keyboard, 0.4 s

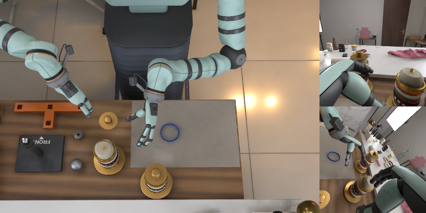R -231 1030 414, 0 100 0, 67 0 -74, 53, tips 13 7 105, 18 72 105, 3 73 105. L -79 1128 361, -65 66 -38, -42 10 90, 81, tips 12 8 104, 17 -86 105, 3 -87 105. Base. Camera 1283, 0 93 37, 100 0 0

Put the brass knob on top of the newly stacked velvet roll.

R> d11 f46 w9 q17 x32 thumb 2 16 -3 index 0 -11 -1 middle 0 -6 0 L> d15 f2 w8
